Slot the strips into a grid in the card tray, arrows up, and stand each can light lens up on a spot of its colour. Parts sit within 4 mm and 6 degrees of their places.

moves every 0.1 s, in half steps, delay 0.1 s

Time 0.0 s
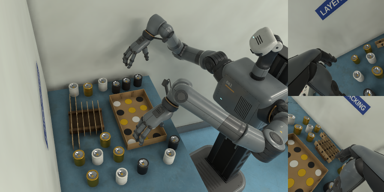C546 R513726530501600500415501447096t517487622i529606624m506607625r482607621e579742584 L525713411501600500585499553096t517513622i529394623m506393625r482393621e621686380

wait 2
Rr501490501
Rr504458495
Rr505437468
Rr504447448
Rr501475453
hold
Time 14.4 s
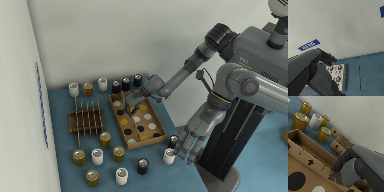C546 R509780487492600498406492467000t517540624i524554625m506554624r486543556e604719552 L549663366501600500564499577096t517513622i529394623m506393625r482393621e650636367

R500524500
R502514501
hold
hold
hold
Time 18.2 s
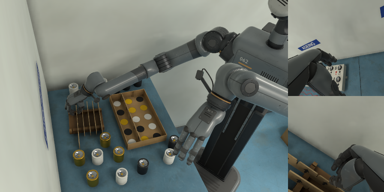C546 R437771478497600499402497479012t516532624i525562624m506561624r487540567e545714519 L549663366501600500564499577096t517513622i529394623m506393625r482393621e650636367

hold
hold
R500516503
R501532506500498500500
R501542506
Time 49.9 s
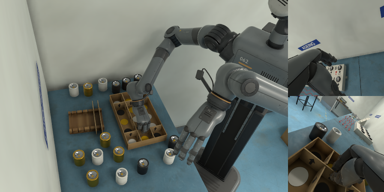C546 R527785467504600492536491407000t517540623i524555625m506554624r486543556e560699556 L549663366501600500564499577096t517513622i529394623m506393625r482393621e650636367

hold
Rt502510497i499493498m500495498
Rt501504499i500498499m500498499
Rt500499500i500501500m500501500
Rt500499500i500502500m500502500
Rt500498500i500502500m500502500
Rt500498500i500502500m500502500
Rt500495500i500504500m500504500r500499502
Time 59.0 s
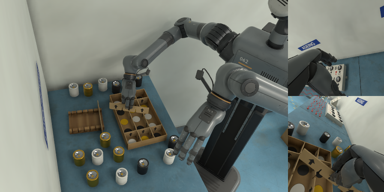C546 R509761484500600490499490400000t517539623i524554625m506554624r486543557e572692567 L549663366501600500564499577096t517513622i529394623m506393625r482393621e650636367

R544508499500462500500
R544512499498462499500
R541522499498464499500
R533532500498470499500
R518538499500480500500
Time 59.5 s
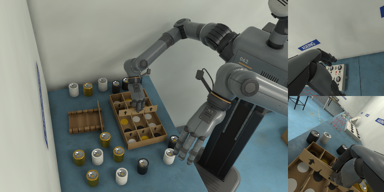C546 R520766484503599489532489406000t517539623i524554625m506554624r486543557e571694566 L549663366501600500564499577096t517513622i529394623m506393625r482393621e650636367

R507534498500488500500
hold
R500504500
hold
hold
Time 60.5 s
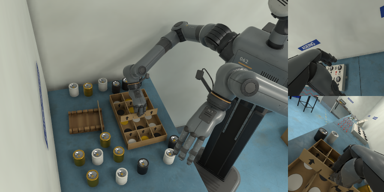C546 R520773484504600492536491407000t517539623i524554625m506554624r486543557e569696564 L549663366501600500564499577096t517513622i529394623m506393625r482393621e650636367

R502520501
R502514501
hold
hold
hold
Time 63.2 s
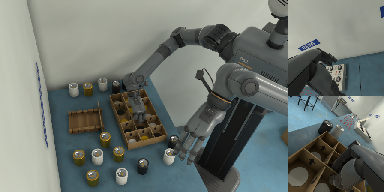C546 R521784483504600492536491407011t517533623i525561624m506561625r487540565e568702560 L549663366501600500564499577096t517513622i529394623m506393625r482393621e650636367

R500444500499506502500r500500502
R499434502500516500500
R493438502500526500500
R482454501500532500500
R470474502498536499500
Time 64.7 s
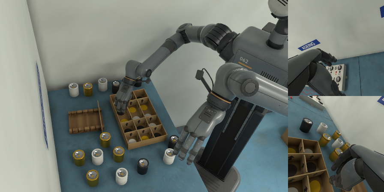C546 R497768485496600492450491414011t517533623i525561624m506561625r487540567e577701564 L549663366501600500564499577096t517513622i529394623m506393625r482393621e650636367

R463504502499538502500
R463506502500538500500
R460506502502538501500
R460504502502538501500
R462504500500538500500
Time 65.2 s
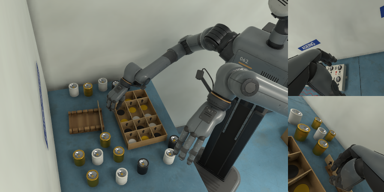C546 R486769485493600494423490437011t517533623i525561624m506561625r487540567e580714555 L549663366501600500564499577096t517513622i529394623m506393625r482393621e650636367

R462504500499538502500
R460506502500536503500
R460506502502536501500
R459504501500538500500
R456504501500532500500
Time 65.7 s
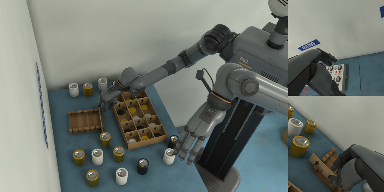C546 R476770485491599496407490464011t517533623i525561624m506561625r487540567e580723543 L549663366500600500564499577096t517513622i529394623m506393625r482393621e650636367

R456506501502522501500
R466504501502514501500
R483500502
hold
hold
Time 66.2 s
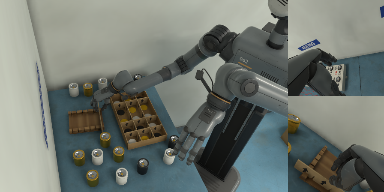C546 R467771486490599498403490479011t517533623i525561624m506561625r487540567e575727534 L549663366501600500564499577096t517513622i529394623m506393625r482393621e650636367

hold
R501516498
R501532498
R500542500
R502546501500498500500
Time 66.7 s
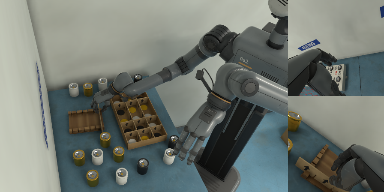C546 R467777486490599498403490478011t517533623i525561624m506561625r487540567e576728533 L549663366501600500564499577096t517513622i529394623m506393625r482393621e650636367

R503540500
R503528500
R500514500
hold
hold
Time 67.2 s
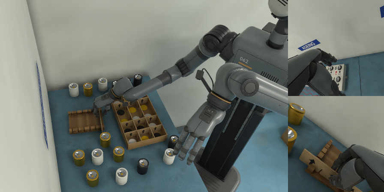C546 R468783486490599498403490478011t517533623i525561624m506561625r487540567e576729531 L549663366501600500564499577096t517513622i529394623m506393625r482393621e650636367

hold
Rt500505500i500497500m500495500
hold
Ri500496500m500495500
Rt500504500i500496500m500494500
Rt500504500i500496500m500495500
Rt500499500i500496500m500499499
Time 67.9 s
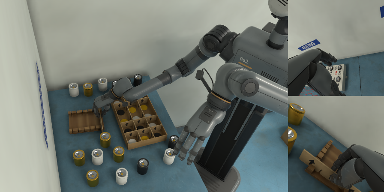C546 R468783486490599498403490478001t517538624i524556624m506555625r487540567e576729531 L549663366501600500564499577096t517513622i529394623m506393625r482393621e650636367

Ri500496500
Rt500506498i500499499m500496498
Rt501513496i500497498m500493497r500500498
Rt502518494i500495498m500491497r500500497
Rt502517494i500494497m500491496
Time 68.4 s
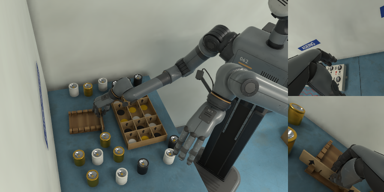C546 R468783486490599498403490478000t517539623i524555624m506554625r487540566e576729531 L549663366501600500564499577096t517513622i529394623m506393625r482393621e650636367

R500496500r500500497
R500484500r500500497
R500464500
R502440501r500500497
R502416501
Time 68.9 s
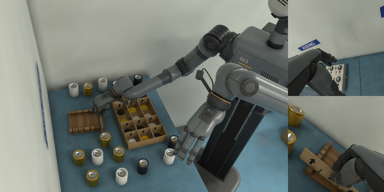C546 R468778486490599498403490478000t517540623i524555624m506554625r487540561e576728533 L549663366501600500564499577096t517513622i529394623m506393625r482393621e650636367

R509416505500494500500e493480538
R524434509500482500500i499492497r500501497
R534460512500470500500
R534476512498464499500
R534488512498464499500
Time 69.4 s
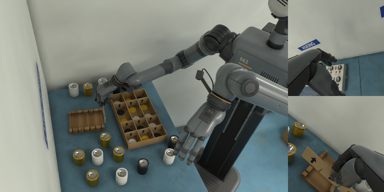C546 R473761488490599496408489462000t517540623i524555624m506553625r487541557e577721546 L549663366501600500564499577096t517513622i529394623m506393625r482393621e650636367

R534494512500464500500r500502499
R534496512500462500500
R535496510500462500500
R537500511500464500500
R536500513498464499500
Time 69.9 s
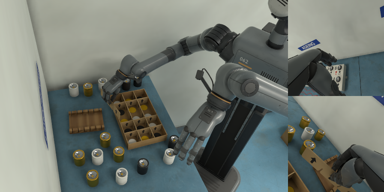C546 R483760490492599493427489433000t517540623i524555624m506553625r486543556e580709559 L549663366501600500564499577096t517513622i529394623m506393625r482393621e650636367

R536500513498464499500
R535502510500464500500
R535502510500462500500
R537500511498462499500
R536500513500462500500
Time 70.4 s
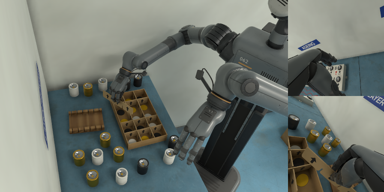C546 R492760493494599491451489414000t517540623i524555624m506553625r486543556e579700566 L549663366501600500564499577096t517513622i529394623m506393625r482393621e650636367

R537502511501464498500
R535502510501464498500
R535504510500462500500
R535504510498462499500
R537504511500464497500
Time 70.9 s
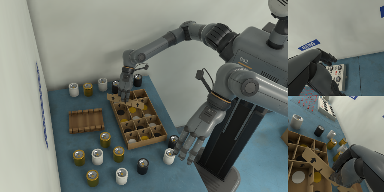C546 R502760496497599489484489402000t517540623i524555624m506553625r486543556e580696568 L549663366501600500564499577096t517513622i529394623m506393625r482393621e650636367

R535506510501464498500
R534510512500462500500
R533516510500462500500
R529522508501464498500
R523530506501468498500
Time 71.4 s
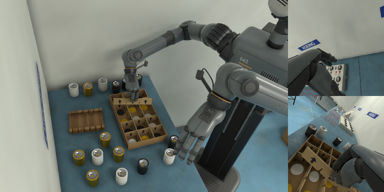C546 R513763499502599489522488403000t517540623i524555624m506553625r486543556e578696567 L549663366500600500564499577096t517513622i529394623m506393625r482393621e650636367

R513538503500478500500
R504532501500488500500
R500514500
R500502500
hold
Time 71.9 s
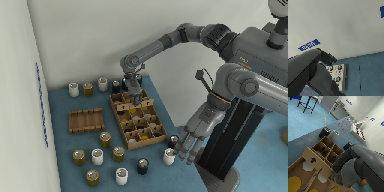C546 R515770500504599489536488407000t517540623i524555624m506553625r486543556e575698565 L549663366501600500564499577096t517513622i529394623m506393625r482393621e650636367

hold
hold
R500502500503494502500
R500506500503490505500
R501506498504490508500
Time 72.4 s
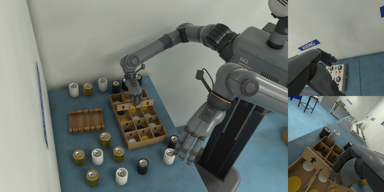C546 R515771500503600491538490408000t517540623i524555624m506553625r486543556e574698565 L549663366501600500564499577096t517513622i529394623m506393625r482393621e650636367

R503506500505492507500
R503508500503494502500
R500514500
R500518500
R500520500
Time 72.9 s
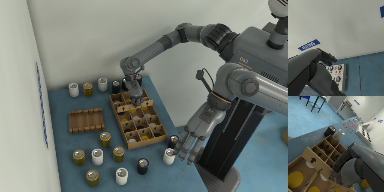C546 R515774500500600493543494410000t517540623i524555624m506553625r486543556e573699564 L549663366500600500564499577096t517513622i529394623m506393625r482393621e650636367

R500512500
hold
hold
hold
hold
R501512498499500502500
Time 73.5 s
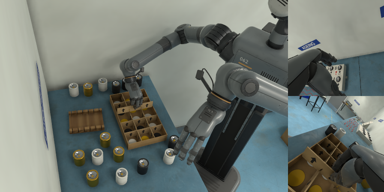C546 R515776500500600493543494410000t517540623i524555624m506553625r486543556e573699564 L549663366501600500564499577096t517513622i529394623m506393625r482393621e650636367

R501524498
R501532498
R500534500
R500532500
R500528500
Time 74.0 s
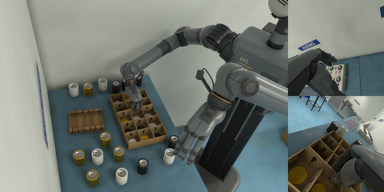C546 R515783500500600492543493410000t517540623i524555624m506553625r486543556e573703562 L549663366501600500564499577096t517513622i529394623m506393625r482393621e650636367

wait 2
R500504500m500493497
hold
Rt502512496i500494498m500495498
Rt501504499i500498499m500498499
Rt500499500i500501500m500501500
Rt500499500i500501500
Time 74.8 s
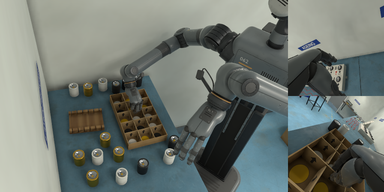C546 R515785499499600492543493410000t517539624i524556624m506554625r486543556e573703561 L549663366500600500564499577096t517513622i529394623m506393625r482393621e650636367

Rt500498500i500502500m500502500
Rt500498500i500502500m500502500
Rt500494500i501506500m500507500r500499502
Rt500489500i501512501m500512500r500498505
Rt500485500i502516501m500516500r500497506
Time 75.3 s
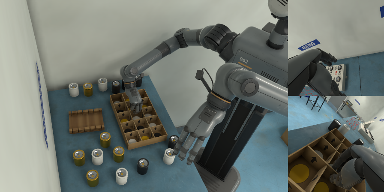C546 R515785500499600492543493410013t517533624i525563624m506561625r487542558e573704561 L549663366501600500564499577096t517513622i529394623m506393625r482393621e650636367

Rt500482500i502518501m500518500r500498507
Rt500481500i502518500m500518500r500499505
Rt500485500i501513500m500514500r500500504
Ri501506500
hold
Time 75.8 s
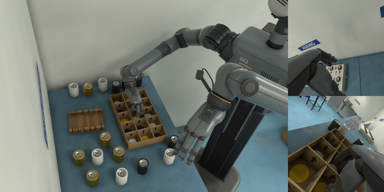C546 R515785499499600492543493410058t517510624i527585625m506584625r487540566e573704561 L549663366501600500564499577096t517513622i529394623m506393625r482393621e650636367

hold
hold
R502496501
R502478501
R500454500
R498428493500502500500
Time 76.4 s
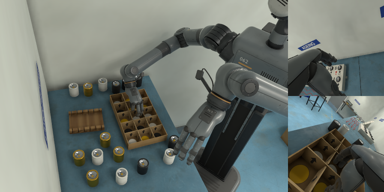C546 R515782500499600492543493410062t517507624i527585625m506586625r487540566e574702563 L549663366501600500564499577096t517513622i529394623m506393625r482393621e650636367

R496416479e495464519
R492436445503502500500
R488464412
R484488394
R482502390503502500500
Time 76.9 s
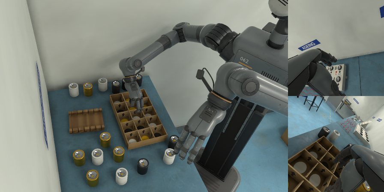C546 R514767489499600494542495409062t517507624i527585625m506586625r487540566e569698563 L549663366500600500564500577096t517513622i529394623m506393625r482393621e650636367

R484506388
R485504389500502500500
R487504390500502500500
R487506393502502501500
R486506392502502501500
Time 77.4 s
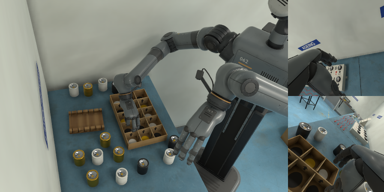C546 R509768456500600496540497409062t517507624i527585625m506586625r487540566e551706543 L549663366500600500564500577096t517513622i529394623m506393625r482393621e650636367

R486506392502502501500
R487506390500504500500
R487506390501504498500
R486506392
R486504392502502501500
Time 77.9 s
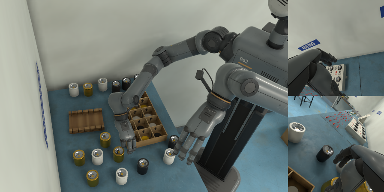C546 R506770430501600499538498408062t517507624i527585625m506586625r487540566e543711523 L549663366501600500564499577096t517513622i529394623m506393625r482393621e650636367

R487506396
R489504405
R491504427
R495502451500500500500
R499502476
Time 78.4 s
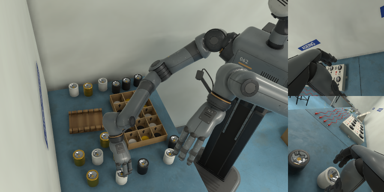C546 R502771402501600500537500407062t517507624i527585625m506586625r487540566e539710494 L549663365501600500564499577096t517513622i529394623m506393625r482393621e650636367

hold
R499500502
hold
R499502502
R498518503
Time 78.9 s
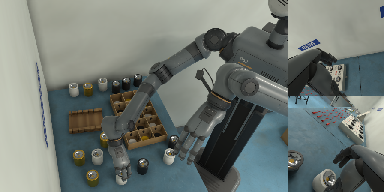C546 R501772400500600500537500407062t517507624i527585625m506586625r487540566e539710493 L549663366501600500564499577096t517513622i529394623m506393625r482393621e650636367

R496536505
R499540504
R499534502
R500520500
hold
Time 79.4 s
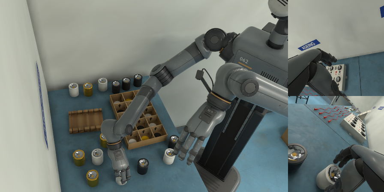C546 R501780401501600500537500407062t517507624i527585625m506586625r487540566e541712490 L549663366501600500564499577096t517513622i529394623m506393625r482393621e650636367

hold
Rt500503500i500499500m500497500
Rt500505500i500497500m500495500
Rm500495500
Rt500504500i500496500m500494500
Rt500504500i500496500m500494500
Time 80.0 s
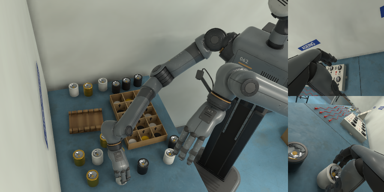C546 R501780401500600500537500407054t517512624i527583625m506581625r487540566e541712491 L549663366501600500564499577096t517513622i529394623m506393625r482393621e650636367

Rt500504500i500496500m500494500
Rt500499500i500495500m500499500
Ri500495500
Ri500498500m500500499
Rt501509499i500497499m500495498
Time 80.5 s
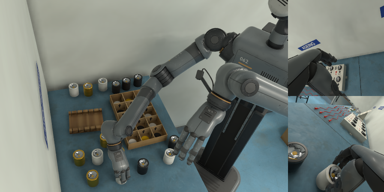C546 R501780401500600500537500407050t517511624i526577625m506578625r487540566e541712491 L549663366501600500564499577096t517513622i529394623m506393625r482393621e650636367

Rt501517498i500494499m500491498r500500497
Rt501522496i499491498m500489497
R501496498t501520497m500490498r500500497
R501478498t501521497i499490499m500489498r500500497
R500452500r500500497
R499426502t502521497
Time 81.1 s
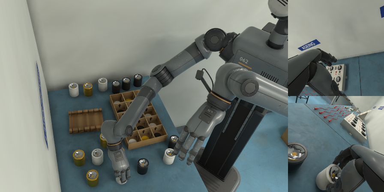C546 R501777401500600500537500407046t516514623i526577625m506576625r487540562e540711492 L549663366501600500564499577096t517513622i529394623m506393625r482393621e650636367

R503408505i499490498m500488497r500500497
R515412530500494500500
R528430555500486500500
R538460575500474500500r500501498
R543486587500466500500
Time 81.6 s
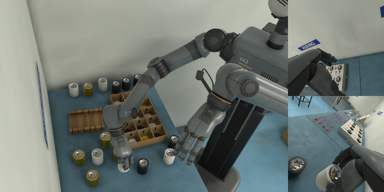C546 R505756409499600500544500410046t516514624i526576625m506576625r487540559e537708507 L549663366501600500564499577096t517513622i529394623m506393625r482393621e650636367

R544502590501464498500
R544506590501464498500m500489497r500501499
R545508591501462498500
R545508591501462498500
R544508590501464498500
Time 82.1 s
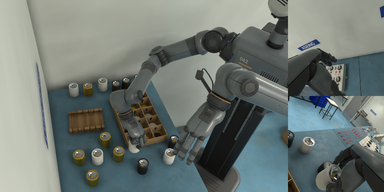C546 R516757431499600500569500428046t516514624i526576625m506576625r487542557e540707523 L549663366501600500564499577096t517513622i529394623m506393625r482393621e650636367

R545508591501464498500
R545508591501462498500
R545508591501462498500
R545508591501462498500
R545508591501464498500e521464557
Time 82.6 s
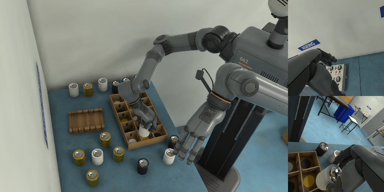C546 R529759458499600500591501458046t516514624i526576625m506576625r487542557e547700543 L549663366501600500564499577096t517513622i529394623m506393625r482393621e650636367

R545508589501466498500
R543508585501470498500
R532506566500482500500
R523504546500492500500
R511502524
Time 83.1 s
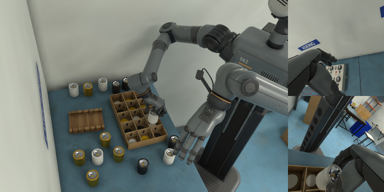C546 R539760478500600499598500481046t516514624i526576625m506576625r487542557e552692555 L549663366501600500564499577096t517513622i529394623m506393625r482393621e650636367

hold
hold
hold
Rt503521497r500501500
hold
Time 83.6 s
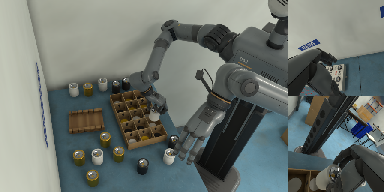C546 R540761481500600500598500482046t516514624i526576625m506576625r487542557e554691557 L549663366501600500564499577096t517513622i529394623m506393625r482393621e650636367

R502512501
R503536502
R504560501
R503574500
R500566500
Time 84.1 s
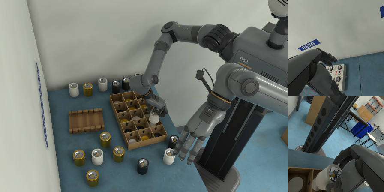C546 R541770481500600500598500482046t517514624i526576625m506576625r486543557e555696555 L549663366501600500564499577096t517513622i529394623m506393625r482393621e650636367

R501548498500500500500
R503526500
R502508501
hold
hold
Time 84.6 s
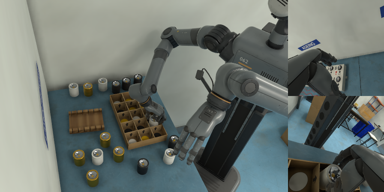C546 R541779481500600500598500482046t517514624i526576625m506576625r486543557e555699553 L549663366500600500564499577096t517513622i529394623m506393625r482393621e650636367

hold
R500502500t501511499i500495500m500494499
Rt500499500i500499500m500499500
Ri500501500m500501500
Rt500499500i500502500m500502500
Rt500499500i500503500m500503500
Rt500498500i500503500m500503500
Rt500493500i501507500m500509500r500499504
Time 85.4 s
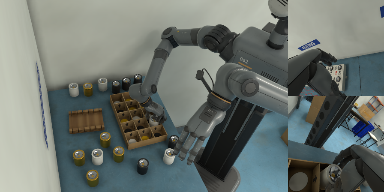C546 R541779481500600500598500482051t517511624i526579625m506578625r486543557e555699553 L549663366501600500564499577096t517513622i529394623m506393625r482393621e650636367

Rt500496500m500507500r500498506
Rr500497507
Rt500501500r500498506
R500490500
R500472500
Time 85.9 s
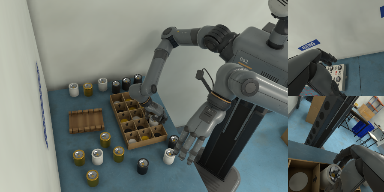C546 R541779481500600500598500482062t517507624i527585625m506586625r487540565e555699553 L549663366501600500564499577096t517513622i529394623m506393625r482393621e650636367

R508454493500502500500r500500501
R517442478500506500500
R533450458500514500500
R549476437500520500500
R558500426500522500500
